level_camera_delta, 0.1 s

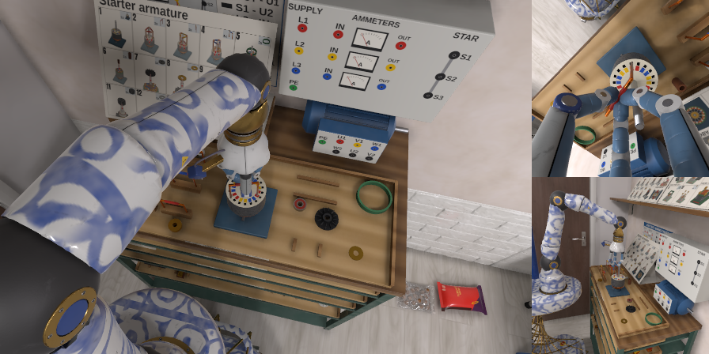R -18 592 317, 0 100 -5, -13 5 99, 1, tips 0 -10 145, 6 4 143, -6 4 143. Base. Camera 797, 4 87 48, 100 -4 0

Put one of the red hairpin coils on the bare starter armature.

R505508508500500499499t500512493i488492492m512492492
